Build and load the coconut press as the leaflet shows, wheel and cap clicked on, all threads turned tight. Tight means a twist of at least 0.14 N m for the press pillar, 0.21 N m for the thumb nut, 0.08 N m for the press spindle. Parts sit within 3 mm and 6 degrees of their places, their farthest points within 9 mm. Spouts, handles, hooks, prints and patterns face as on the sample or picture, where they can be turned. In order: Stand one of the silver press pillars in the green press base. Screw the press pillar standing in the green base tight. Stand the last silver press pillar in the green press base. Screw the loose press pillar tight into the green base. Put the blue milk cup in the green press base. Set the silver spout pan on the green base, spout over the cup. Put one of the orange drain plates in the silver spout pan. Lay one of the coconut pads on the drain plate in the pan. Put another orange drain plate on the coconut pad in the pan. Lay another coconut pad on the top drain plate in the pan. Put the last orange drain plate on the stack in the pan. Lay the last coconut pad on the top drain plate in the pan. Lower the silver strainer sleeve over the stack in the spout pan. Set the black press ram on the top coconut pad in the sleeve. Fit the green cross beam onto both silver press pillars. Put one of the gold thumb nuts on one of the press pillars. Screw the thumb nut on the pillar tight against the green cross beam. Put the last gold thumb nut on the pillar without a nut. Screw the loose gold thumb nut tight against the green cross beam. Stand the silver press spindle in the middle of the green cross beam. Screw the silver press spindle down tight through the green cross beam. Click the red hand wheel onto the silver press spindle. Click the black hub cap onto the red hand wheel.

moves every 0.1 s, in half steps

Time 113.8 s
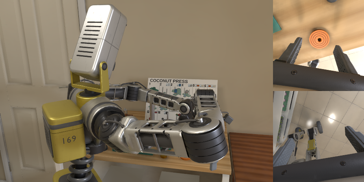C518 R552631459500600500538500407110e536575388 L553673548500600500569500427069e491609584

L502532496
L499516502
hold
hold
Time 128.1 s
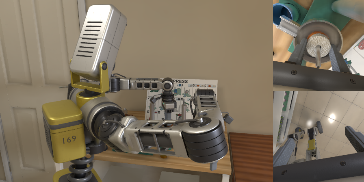C518 R552631459500600500538500407110e536575388 L537660600500600500489500599048e465604605

hold
hold
L500502500500500500515
hold
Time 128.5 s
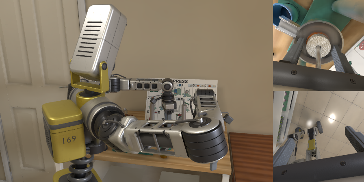C518 R552631459500600500538500407110e536575388 L537661600500600501490499599063e465604605

hold
hold
L500488500
L500472500
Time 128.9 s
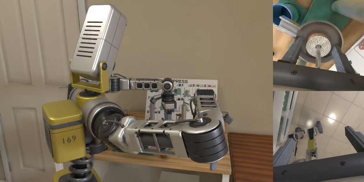C518 R552631459500600500538500407110e536575388 L537659600500600501490499599063e465604605

L500450500
L500428500
L496418509e496460505
L490424522
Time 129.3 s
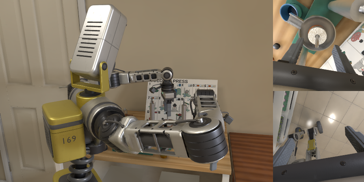C518 R552632459500600500538500407110e536575388 L537644602501600501490499599063e465598606

L478454549499502502505
L465496581
L455524603
L449534606
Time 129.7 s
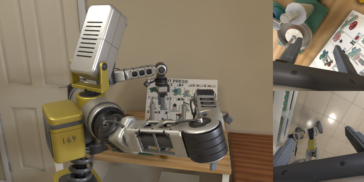C518 R552631459500600500538500407110e536575388 L528644620500600500490500600068e459596608

L440536596501502498500
L427538582
L411540559500502500500e421504516
L396540528
